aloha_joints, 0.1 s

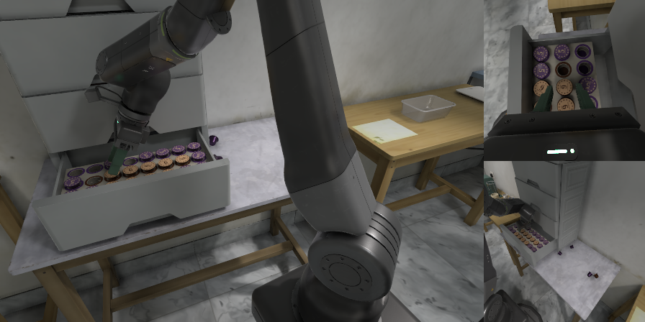R joints -31 32 82 33 51 109, 513 312 153, 5 52 -85, 100 -10 0, 45. Torso joints 324. Base. Camera -117 287 536, 74 -37 -57, -45 -89 -1
[-0.532, 0.552, 1.432, 0.568, 0.897, 1.897, 0.41, 0.324, 0.000, 0.000, 0.000]

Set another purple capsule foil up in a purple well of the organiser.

[-0.457, 0.480, 1.480, 0.611, 0.928, 1.807, 0.41, 0.324, 0.000, 0.000, 0.000]
